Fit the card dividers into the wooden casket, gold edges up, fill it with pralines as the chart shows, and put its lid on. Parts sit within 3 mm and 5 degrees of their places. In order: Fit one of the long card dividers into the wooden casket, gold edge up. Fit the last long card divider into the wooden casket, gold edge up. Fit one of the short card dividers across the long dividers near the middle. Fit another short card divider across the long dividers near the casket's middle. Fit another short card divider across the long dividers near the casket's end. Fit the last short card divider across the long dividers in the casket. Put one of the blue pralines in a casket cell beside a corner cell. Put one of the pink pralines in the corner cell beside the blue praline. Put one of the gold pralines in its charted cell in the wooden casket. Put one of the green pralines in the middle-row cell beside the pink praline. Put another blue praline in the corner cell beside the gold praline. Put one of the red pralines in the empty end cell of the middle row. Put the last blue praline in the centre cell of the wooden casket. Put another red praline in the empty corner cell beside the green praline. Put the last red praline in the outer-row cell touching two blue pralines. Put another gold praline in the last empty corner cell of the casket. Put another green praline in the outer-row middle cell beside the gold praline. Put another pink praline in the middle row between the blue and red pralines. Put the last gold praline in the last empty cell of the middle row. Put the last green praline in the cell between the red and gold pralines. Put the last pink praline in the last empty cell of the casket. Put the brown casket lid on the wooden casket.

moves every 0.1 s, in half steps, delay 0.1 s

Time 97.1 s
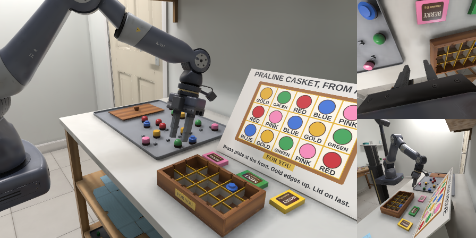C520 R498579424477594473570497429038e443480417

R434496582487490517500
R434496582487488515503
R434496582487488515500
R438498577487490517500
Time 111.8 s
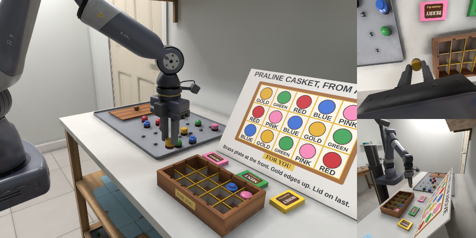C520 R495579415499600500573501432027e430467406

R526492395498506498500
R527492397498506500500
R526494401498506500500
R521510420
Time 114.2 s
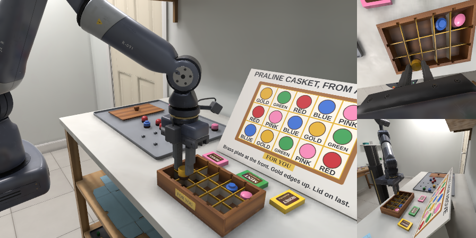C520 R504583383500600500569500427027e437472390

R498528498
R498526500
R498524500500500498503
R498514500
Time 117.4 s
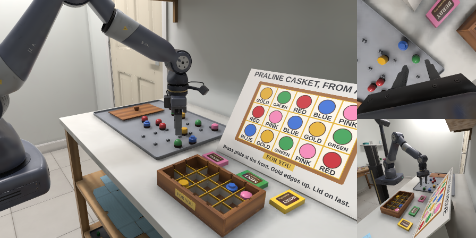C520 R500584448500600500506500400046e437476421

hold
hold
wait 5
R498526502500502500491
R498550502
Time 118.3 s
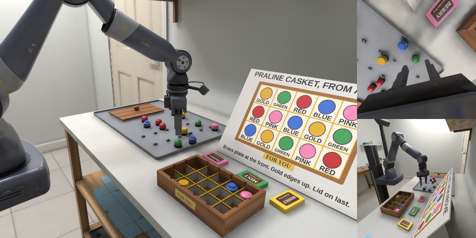C520 R500584448500600500506500400046e437476420

R498554502
R500540500
R500524500
hold
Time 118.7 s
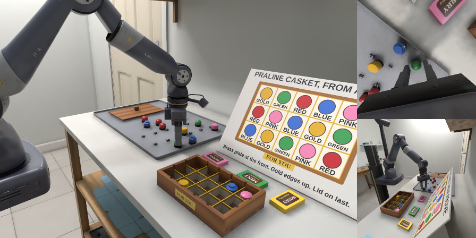C520 R500595448500600500505500400037e441480423

hold
R498498498500500500487
R498498498
hold
hold
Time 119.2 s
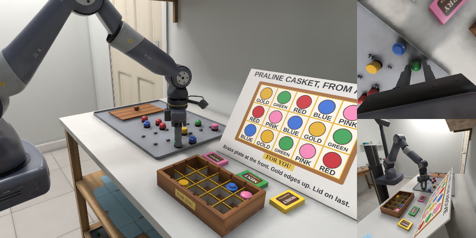C520 R500595448500600500505500400027e442481423

hold
hold
R501468496
R504442487
R513444461500508500500
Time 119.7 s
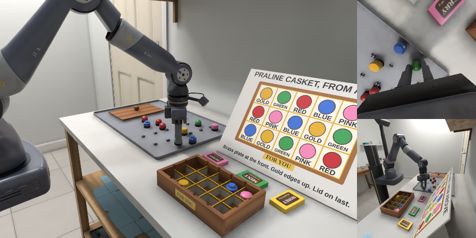C520 R500591448500600500505500400027e441480422

R522460435500516500500
R531476417500522500500
R531488408500522500500
R534492404500522500500
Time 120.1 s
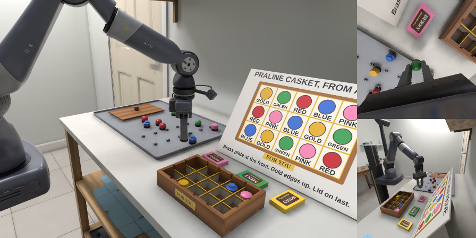C520 R506583433500600500493500400027e439476415

R534492404500524500500
R534492404500524500500
R532492404498522500500
R533492406498522500500
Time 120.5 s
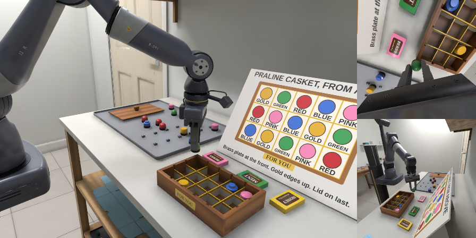C520 R514582413499600501475500403027e443477405

R533492406500522498500
R532492404500524498500
R532490404500524500500
R533492406498522500500
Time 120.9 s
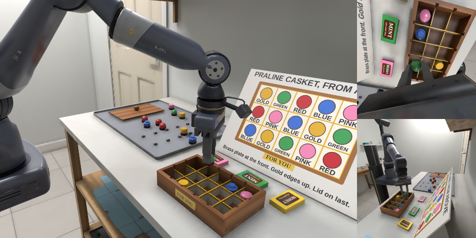C520 R521580392500600500459500409027e446480395

R535492406498522500500
R531492410500524500500
R530496415500524500500
R521512439500514498500
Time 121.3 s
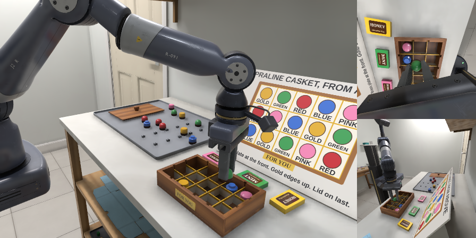C520 R529579372499600501444500417027e451487385

R513526463500506498500
R505520485
hold
R498498500498500500500
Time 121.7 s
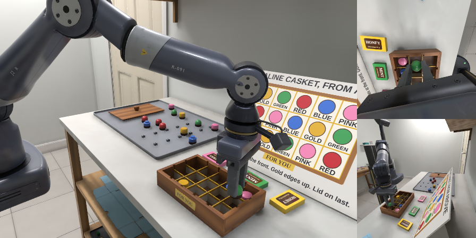C520 R531583365499600501440500420027e455493381

hold
hold
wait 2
R498496502
hold
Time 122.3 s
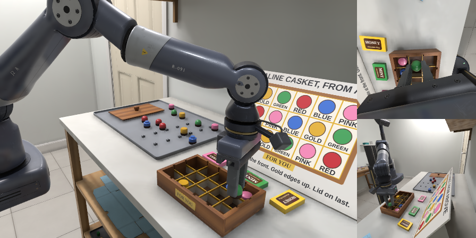C520 R531583365499600500440499420027e455493381

hold
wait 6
R498516502
R498532502
R498536502
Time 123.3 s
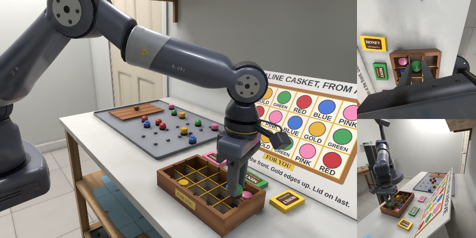C520 R531584365499600500440499420027e455493381

R500530500500500500503
R498518500
hold
hold
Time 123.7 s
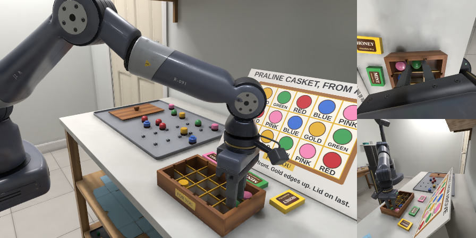C520 R531590365499600500440499420030e457496381

hold
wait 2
R497468505
R492440514
R478444545500496498500
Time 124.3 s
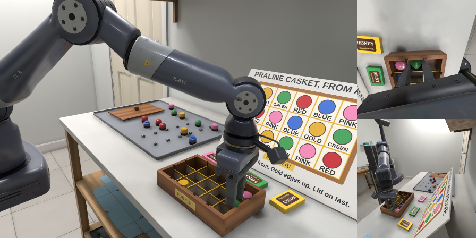C520 R531588366499600500440499420030e456495381

R462470575500494500503
R455484592500492500500
R455492594500492500500
R453496595502492500500
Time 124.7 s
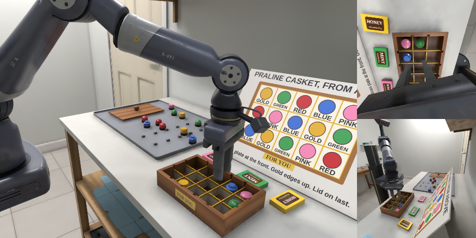C520 R525580379500600500443499418033e449484388

R455496592502492500500
R453496595500492500500
R453496595500492500503
R453496595502494500500
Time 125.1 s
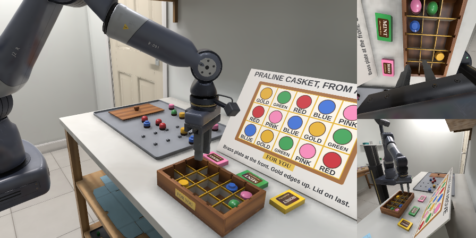C520 R515580400500600500448500415033e443477398

R455496594502494502500
R455496594500492502500
R455496594500492500503
R453498595502492500500
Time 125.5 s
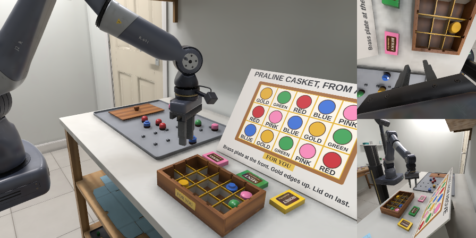C520 R505579421500600500453500412036e437472407

R453496593502492500500
R455496592500494500500
R455496592500494500503
R455496594502492502500
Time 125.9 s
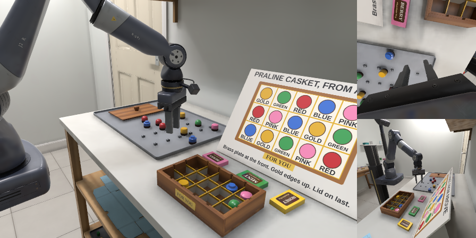C520 R495578441500600500458500409039e431470416

R455496592502492502500
R453498595500492500500
R453496595500492500500
R455496592502492500500
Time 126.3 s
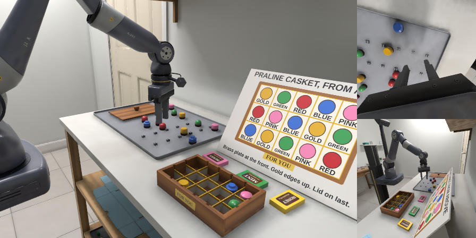C520 R485578462500600499463499407042e427470425

R455496592502492500504
R455496592502494500500
R456500588500494502500
R466514568500494502500
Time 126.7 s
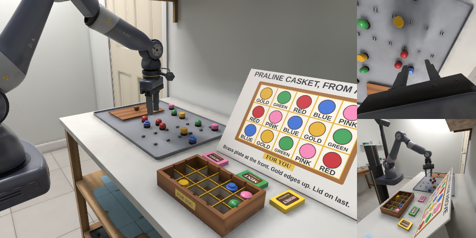C520 R475577482500600500468500405046e423472435

R479528541502496500500
R491522518
hold
hold
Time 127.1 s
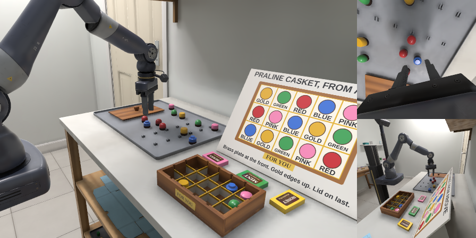C520 R470582493500600500471500404046e422476441

hold
hold
hold
R499498496
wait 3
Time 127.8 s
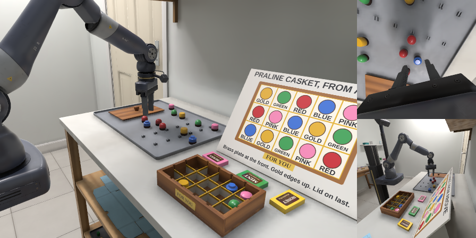C520 R470582493500600500471500404046e422476441

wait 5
R499526496500500500478
R499550494
R499554496
R499540496
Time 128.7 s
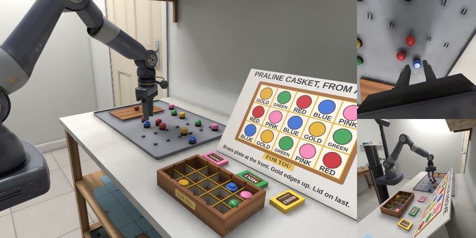C520 R470589492500600500471500404030e424478443

R499522496
R500506498
hold
R500502498500500500490
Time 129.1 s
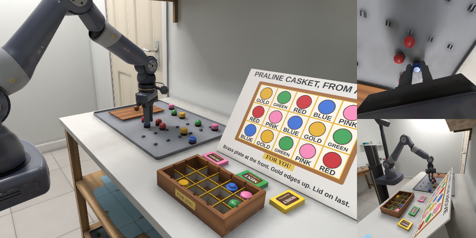C520 R470592492500600500471500404024e425480444

hold
hold
hold
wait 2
R501474494
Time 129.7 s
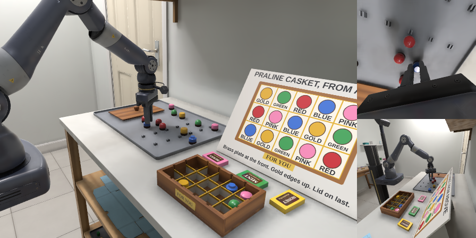C520 R470592492500600500471500404017e425480444

R503446483
R512440455
R520458423
R526476405
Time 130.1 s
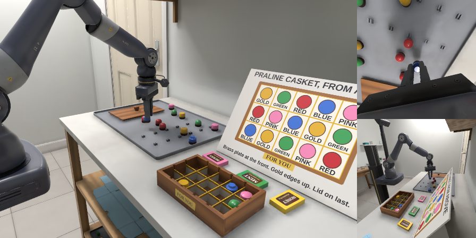C520 R471584488500600500471500404017e423475439

R528488403
R530492401498500500500
R527492399
R527492399
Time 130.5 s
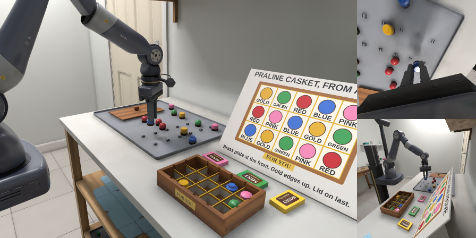C520 R478580467500600500471500404017e424469428

R527492399
R528494401
R528494401
R527492399
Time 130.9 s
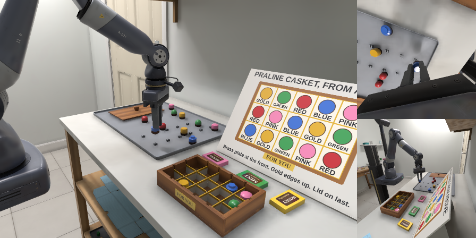C520 R484579445500600501471500404017e425466417

R527492399
R528492401
R527492399
R528492401
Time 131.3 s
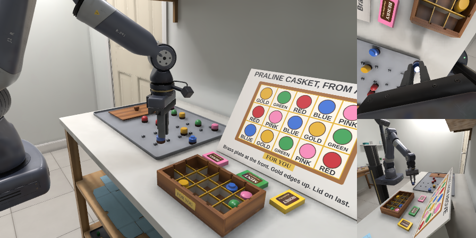C520 R490578424500600501471501404017e426465408

R528494403
R528494401
R526496405
R520512427
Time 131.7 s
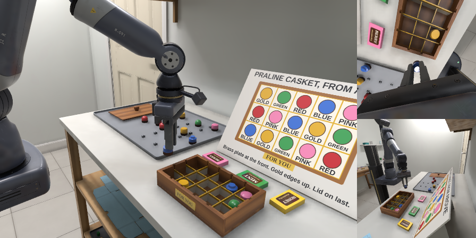C520 R496576402500600501471501404017e429466399

R512526455
R504522479
R501506494
hold
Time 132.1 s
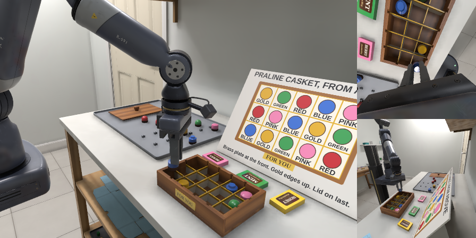C520 R499580391500600501471501404017e433469394

hold
hold
hold
R498500502
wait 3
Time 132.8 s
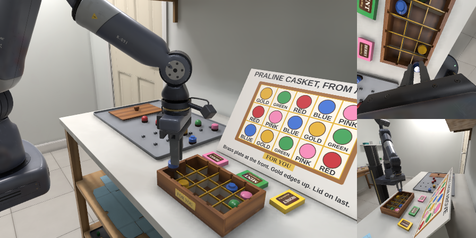C520 R499580391500600500471500404017e433469394

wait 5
R498516498
R497530496
R497534496
R498530498
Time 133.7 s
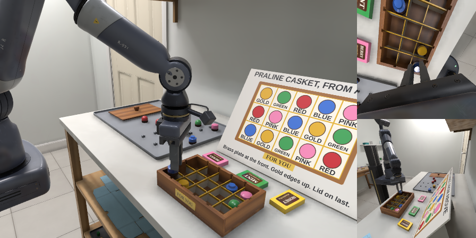C520 R499584391500600500471500404017e435470394

R498528500
R498524500500498500503
R498514500
hold
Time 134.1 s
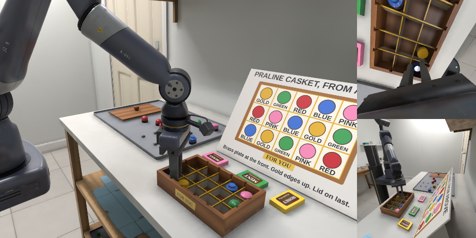C520 R499590391500600500472500404020e438473393

hold
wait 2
R499468504
R495440517500502500503
R483446550500504498500
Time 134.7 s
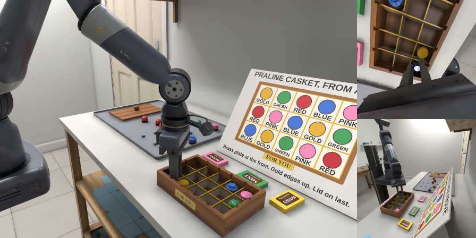C520 R499588391500600500472500404020e437472394

R473472583500508500500
R471488601500510500500
R469494604500510500505
R467498604500508500500
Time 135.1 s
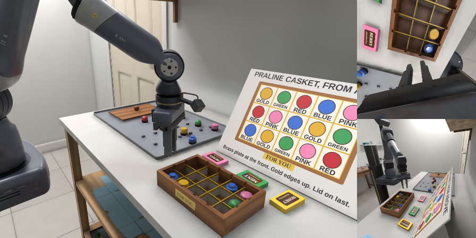C520 R494580407500600500467500406023e430467401

R469498602502508500500
R469498602502508502500
R469496604502508502505
R469498604500508500500
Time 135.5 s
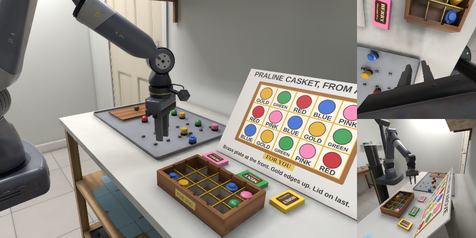C520 R487580429500600500461500408028e426466411

R469498602500510500500
R469498602502510500500
R471496601502508500505
R469496604502508502500
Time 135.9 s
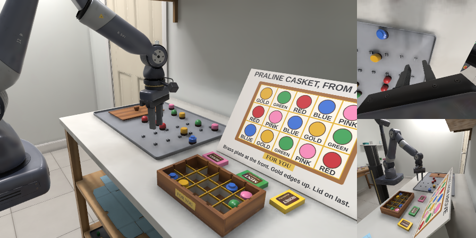C520 R481580452500600499454499411033e424467421

R469498602502508502500
R469498602502508500500
R469496604502510500505
R469496604502510500500
